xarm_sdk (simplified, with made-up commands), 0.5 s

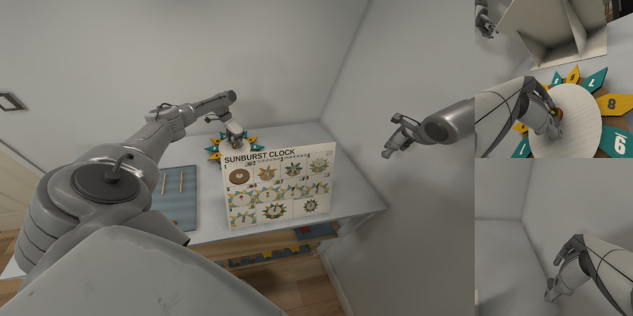R 761 -130 1111, 1 14 -99, 99 -10 0, 17, tips 16 28 122, 18 74 124, 7 47 80, -11 44 72. L 656 441 899, 1 0 -100, 4 100 0, 8, tips 17 -34 122, 19 -69 123, 7 -48 68, -11 -46 61. Base. Head 35 48. Camera 121 47 1548, 54 38 -75, 57 -82 0
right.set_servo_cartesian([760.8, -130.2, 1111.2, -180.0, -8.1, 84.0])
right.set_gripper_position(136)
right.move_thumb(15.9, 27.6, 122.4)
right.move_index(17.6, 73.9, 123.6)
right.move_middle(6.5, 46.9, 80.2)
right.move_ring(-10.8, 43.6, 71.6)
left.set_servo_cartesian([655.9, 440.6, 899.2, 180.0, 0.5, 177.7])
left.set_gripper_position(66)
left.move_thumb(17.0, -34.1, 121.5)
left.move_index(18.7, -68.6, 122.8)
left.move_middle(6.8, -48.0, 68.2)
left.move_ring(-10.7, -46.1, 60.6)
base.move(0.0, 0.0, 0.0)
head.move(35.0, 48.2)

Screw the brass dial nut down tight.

right.set_servo_cartesian([760.8, -130.2, 1111.2, -179.9, -8.2, 84.0])
right.set_gripper_position(137)
right.move_thumb(16.1, 28.2, 122.5)
right.move_index(17.3, 73.2, 123.5)
right.move_middle(6.4, 47.4, 80.0)
right.move_ring(-10.8, 43.5, 71.9)
left.set_servo_cartesian([657.1, 439.0, 899.4, 179.9, -0.1, 164.8])
left.set_gripper_position(0)
left.move_thumb(16.8, -40.8, 119.9)
left.move_index(19.3, -61.0, 120.6)
left.move_ring(-10.7, -45.3, 61.3)
base.move(0.1, 0.0, 0.0)
head.move(35.1, 48.2)
